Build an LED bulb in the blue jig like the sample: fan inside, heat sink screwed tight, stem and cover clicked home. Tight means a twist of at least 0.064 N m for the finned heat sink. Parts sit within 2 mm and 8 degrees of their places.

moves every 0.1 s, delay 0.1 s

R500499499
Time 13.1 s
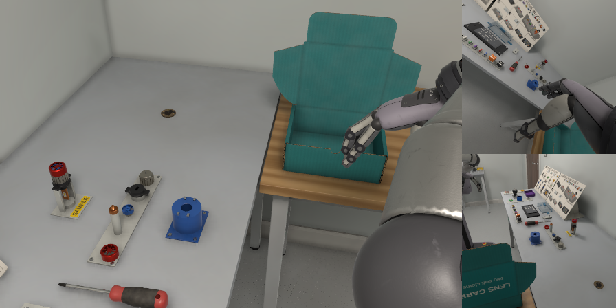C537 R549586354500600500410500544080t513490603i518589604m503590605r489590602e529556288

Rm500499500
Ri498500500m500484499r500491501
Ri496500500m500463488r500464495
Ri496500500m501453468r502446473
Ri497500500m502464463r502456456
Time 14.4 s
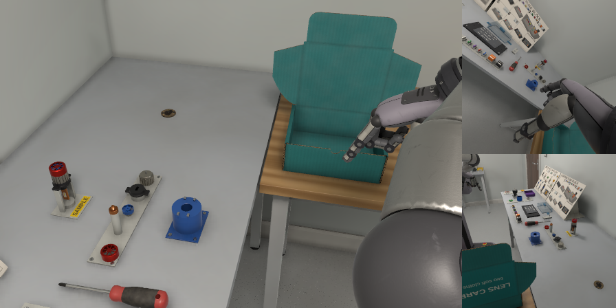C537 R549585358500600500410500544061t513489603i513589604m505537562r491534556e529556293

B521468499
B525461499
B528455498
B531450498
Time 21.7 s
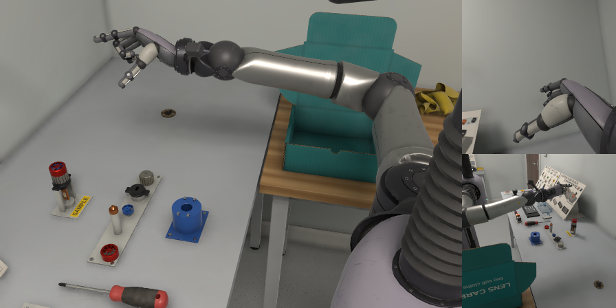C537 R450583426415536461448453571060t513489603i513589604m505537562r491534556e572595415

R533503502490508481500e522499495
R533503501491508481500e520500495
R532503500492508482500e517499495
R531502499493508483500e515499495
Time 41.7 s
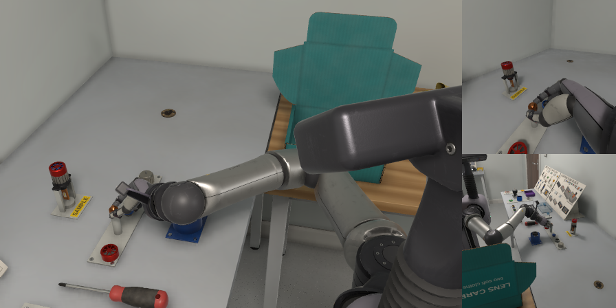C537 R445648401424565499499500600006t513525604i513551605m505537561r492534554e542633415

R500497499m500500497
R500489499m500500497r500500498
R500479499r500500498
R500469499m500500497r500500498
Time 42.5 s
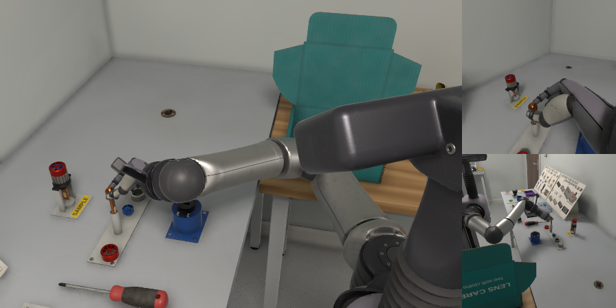C537 R445634401424565499499500600005t512526604i513551605m505537555r492534549e541627414

Rt502512497m500501498r500501498
hold
hold
hold
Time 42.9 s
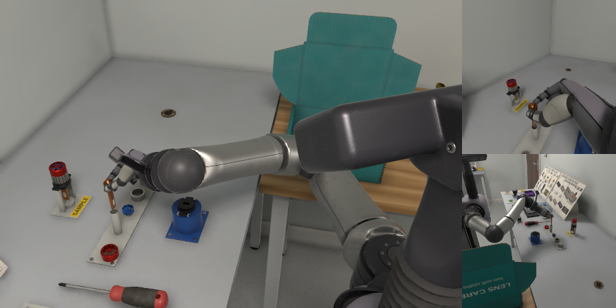C537 R445632401424565499499500600006t512526604i513551605m505538553r492535547e540627414

R504499500500496500500r500501500
R508499501500491500500
R512499503500485500500
R515499504500480500500
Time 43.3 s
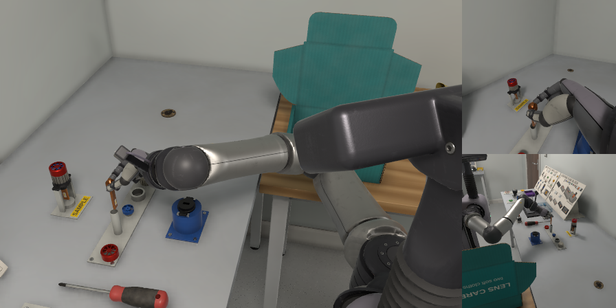C537 R447632402424565492490500599006t512526604i513551605m505538553r492536547e546627416

R517498505500478500500
R518498505500477501500
R518498504500476500500
R517499504500476500500
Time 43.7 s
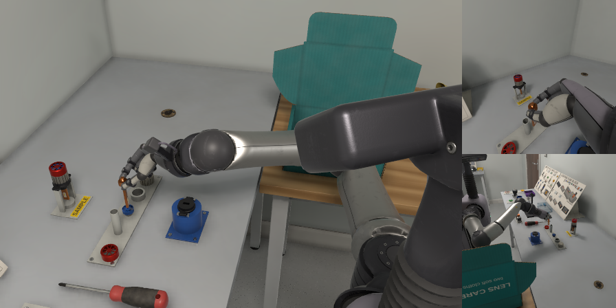C537 R453632403429565472464500593006t513526604i513551605m505538553r492536547e560628416

R517498505500476500500
R517498505500476501500
R517497505500476501500
R517497505500476500500
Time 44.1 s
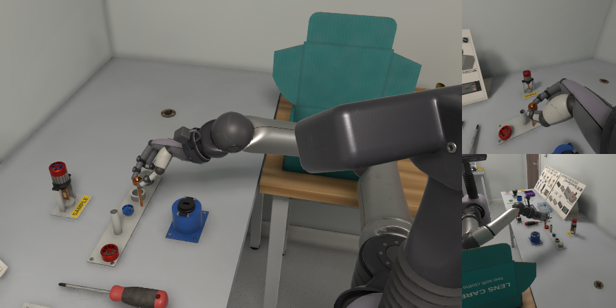C537 R460631404442565451436500577006t513526604i513551605m505538553r492536547e571628415

R516498505500477500500
R516498504500476500500
R516498504500476501500
R516498504500476501500
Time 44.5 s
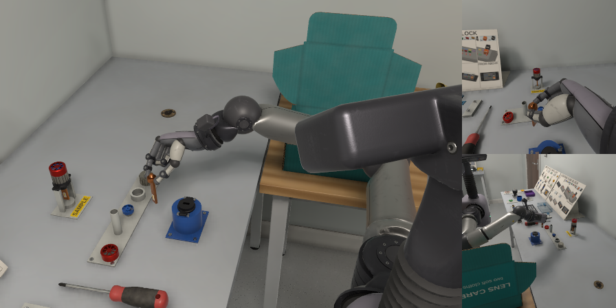C537 R465631405455565438419500559006t513526604i513551605m505538553r492536547e575628414

R516498503500476501500
R516498503500476500500
R515498503500476500500
R515499503500476500500e486504504
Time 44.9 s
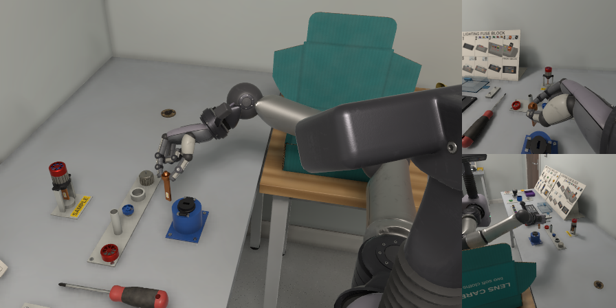C537 R472631407474564428406500534006t513526604i513551605m505538553r492536547e574628415

R515499503500476500500e484504504
R515500502500477500500e484505504
R511504501501481500500
R506509500500485500500
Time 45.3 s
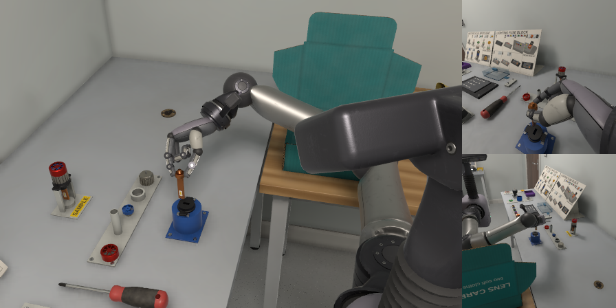C537 R478631408496564424400500506006t513526604i513551605m505538553r492536547e568630416

R503509500500491500500
hold
hold
hold
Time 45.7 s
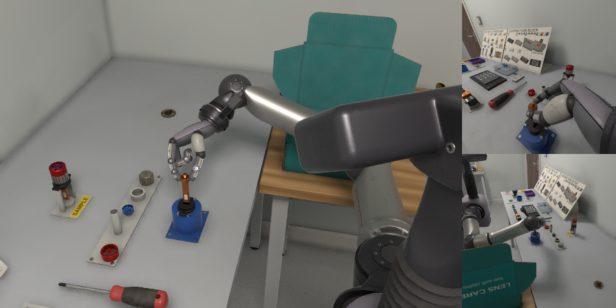C537 R478633408500564423400500500006t513526604i513551605m505538553r492536547e566631416

hold
R498499499501499500500
R498500499
R498502499
R499504499500500499500
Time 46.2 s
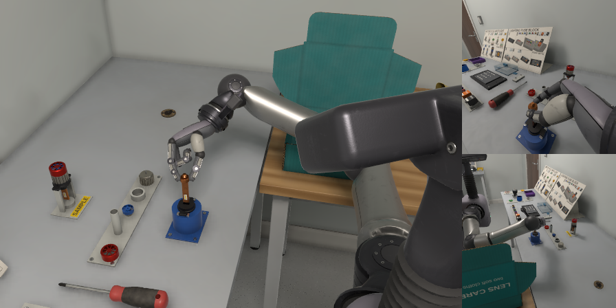C537 R478633408501565424400500499006t513526604i513551605m505538553r492536547e566631416

R500505499
R500504499
R500503499
hold
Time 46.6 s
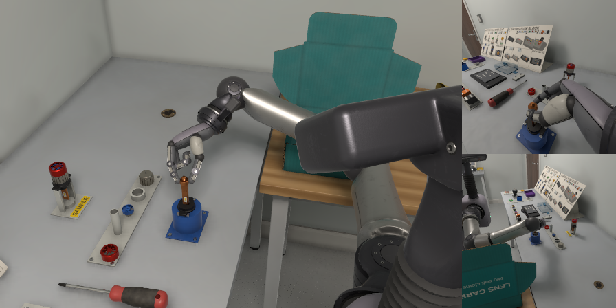C537 R478635408501564424400500499006t513526604i513551605m505538553r492536547e566631416

hold
hold
R500507499
R500515499
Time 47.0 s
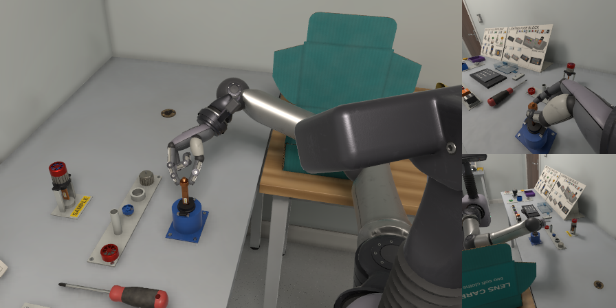C537 R478636408501565424400500499006t513526604i513551605m505538553r492536547e566631416

R500521499
R500523499
R500523499
R500521499t501509498i501492498
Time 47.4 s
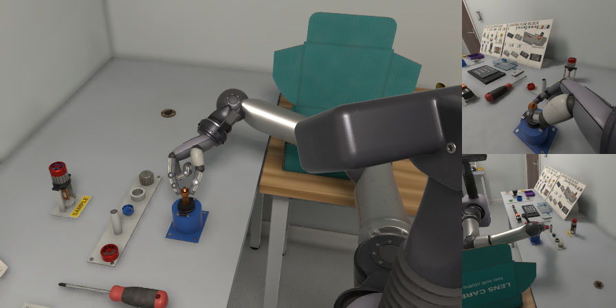C537 R478644408501564424400500499006t513526604i513551605m505538553r492536547e568632416

R500514499t500503499i500497499
Rt500499500i500501500
Rt500498500i500502500
Rt500497500i500503500
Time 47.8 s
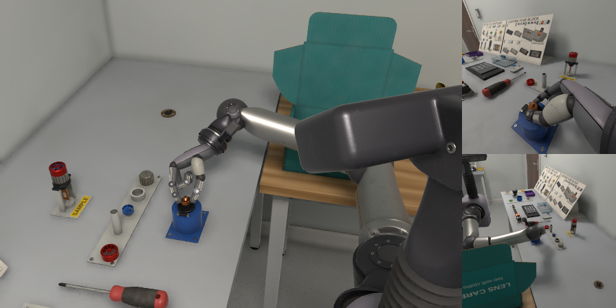C537 R478648408501564424400500499009t512524604i513553606m505538553r492536547e568633416

hold
Ri500503500m500500501r500500501
Rm500498503r500499504
Rm500498506r500499504
R500497499m500499506r500499505
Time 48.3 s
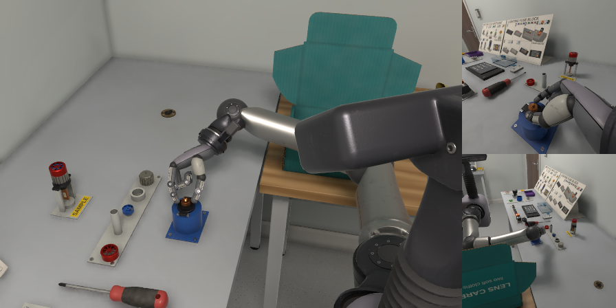C537 R478648408501564424400500499012t512522604i513556606m505537555r492535549e568633416

R500495499t501504500i500495500m500501507r500499505
Rt500505500
Ri500494500
Rt500504500i500494500
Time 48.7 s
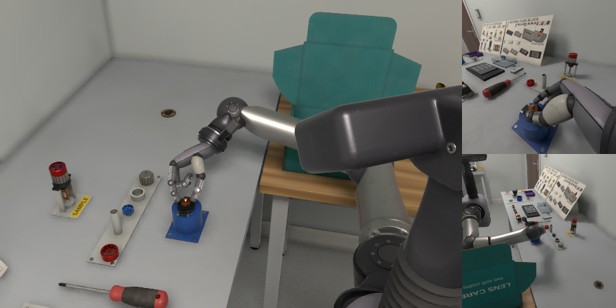C537 R478647408501564424400500499006t513525604i513553606m506537562r492534555e568633416

Rt500504500
Rt500502500i500499499
Rt500503499i501494498m500500499
Rt501506498i502491497m500500497r500500498
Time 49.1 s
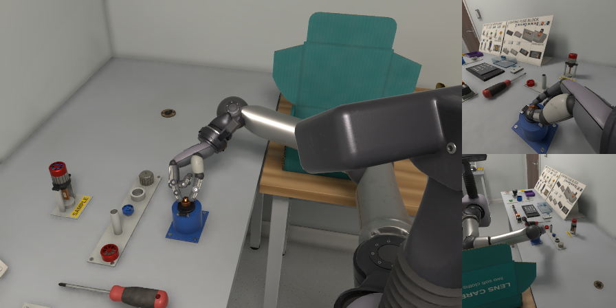C537 R478646408501564424400500499003t513527605i513550606m505537563r492534555e568633416

hold
R500502499t500506498i501493498m500500497r500500497
R500504499t500503499i500496499m500500497
Rr500500498
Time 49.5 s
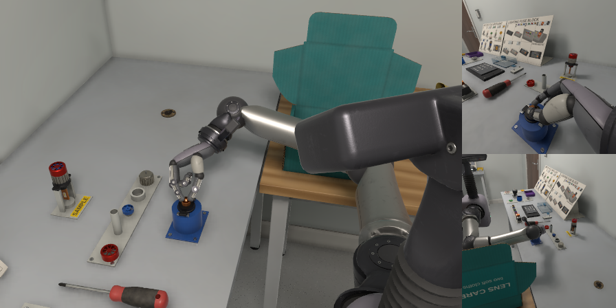C537 R478647408501564424400500499000t513529604i514546605m506537559r492534553e568633416

Rt499504499i500495498m500500497r500500498
Rt500505499i501494498r500500498
Rt500506498i501493497m500500498r500500498
Rt500507498i502492497m500500498r500501498
Rt499508497i501490496m500500498r500501498
R500501499m500500498
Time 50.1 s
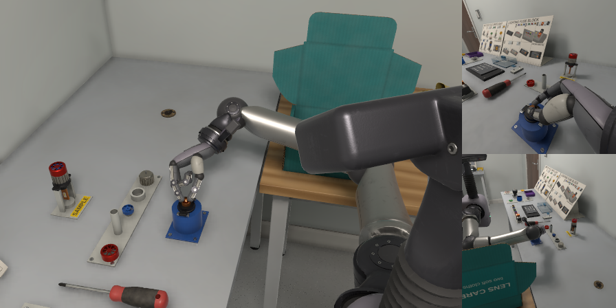C537 R478647408501564424400500499000t514530604i514546605m506537555r492535549e568633416

R500499499t499509497r500501498
R500497500m500501499
R500496499500500500500
R500496499t500507498i502491497m500500499
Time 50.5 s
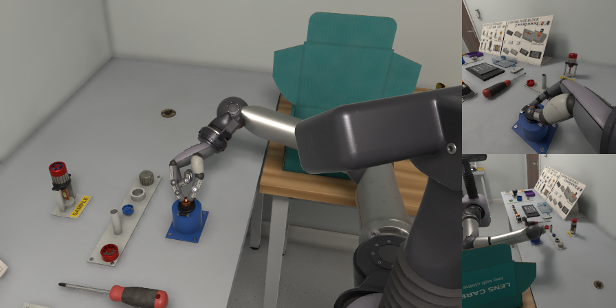C537 R478646408501564424400500499000t513530603i514546605m506538553r492536547e568633416

Rt500503499i501494498
Rt500502500i501496499m500499501r500500501
Rm500499502r500500502
Rr500499502
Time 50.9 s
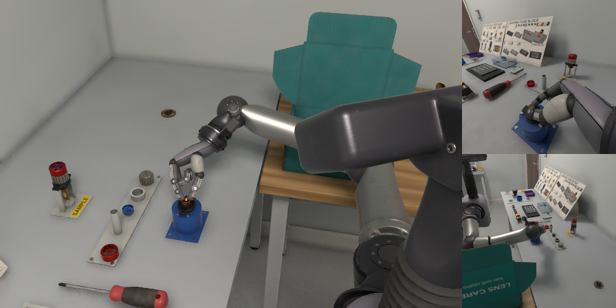C537 R478646408501564424400500499000t513529604i514546605m506537554r492536548e568632416

Rt500504499i500495499m500500502r500499502
hold
hold
hold
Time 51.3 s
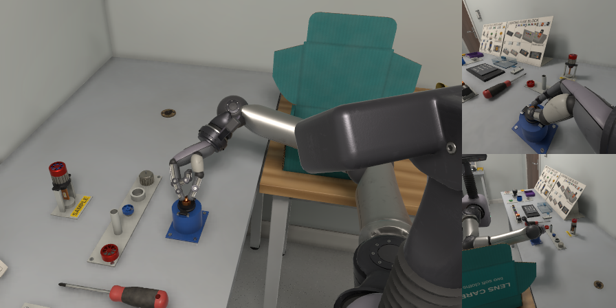C537 R478646408501564424400500499000t512529604i514545606m506537556r492535550e568632416

R500501499
R500503499t500503499i500497499
Rt500501500i500499500
Rt500499500i500501500
Rt500498500i500502500
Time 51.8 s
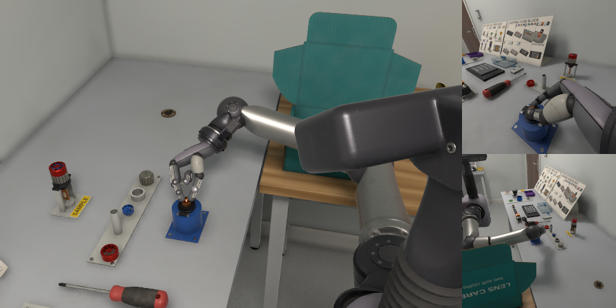C537 R478646408501564424400500499000t513529604i514546606m506537556r492535550e568632416

Rt500496500i500504500
Rt499495500i499505500
Rt500488500i499514499m500499502r500499503
Rt500490500i499515499m500499504r500499504
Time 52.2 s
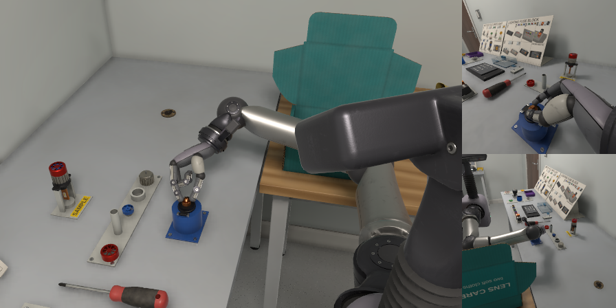C537 R478647408501564424400500499012t513520604i513555605m506537557r492534551e568633416

Rt500496500i499509500m500500504r500499504
Rt500501500i500502500m500500504r500500503
Ri500498500
Ri500498500
Rm499500501r500500501
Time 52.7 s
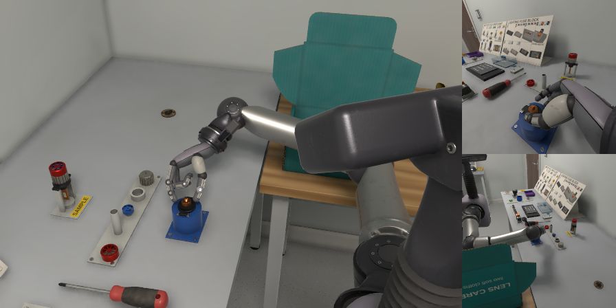C537 R478647408501564424400500499016t513519604i513560605m505536562r492534555e568633416

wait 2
R497494502504498500500t500491500i500509500
R493490506509496500500
R486489514514494501500t500492500
R481493520518493501500
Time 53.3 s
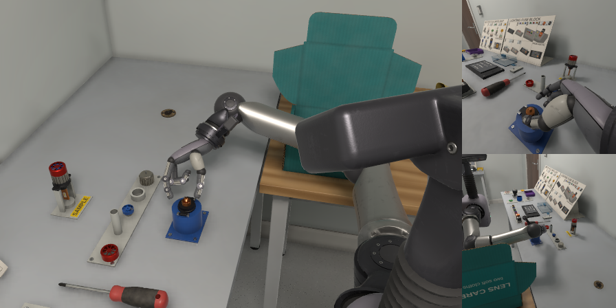C537 R476645411503571429400500495027t513512604i512568605m505536562r492534555e564632416

R477496525520492502500
R475497527521491502500e457495499
R475497528522491502500e455495497
R475498528522491503500e459492494
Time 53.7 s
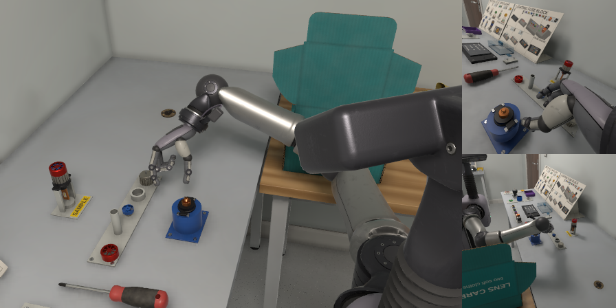C537 R468644421508585449401500485029t513510604i512568605m505536562r492534555e549630416

R475498528522491504500
R476498528522491505500
R476498528522491505500
R476499527521491506500
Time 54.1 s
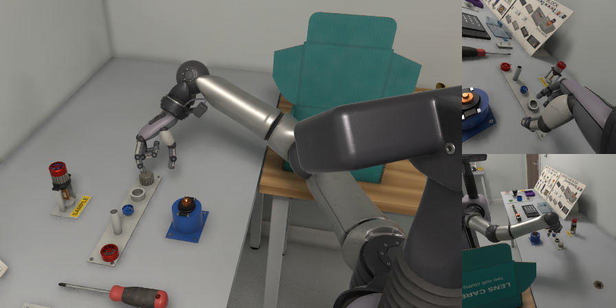C537 R459644432507596473403500474029t513510604i512568605m505536562r492534555e536625413

R478504524520491506500
R482511520519492506500
R488519513515494505500
R495524506511495504500
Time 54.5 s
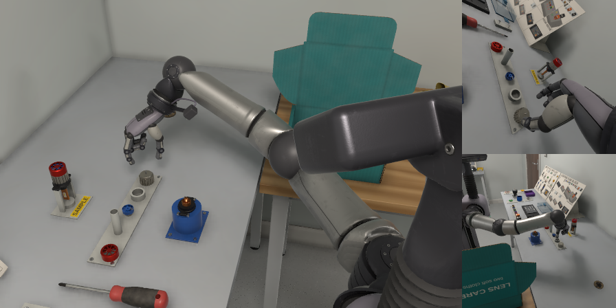C537 R452648440502600494406500465029t513510604i512568605m505536562r492534555e529623410

R499519501
R500510499503499501500
hold
hold
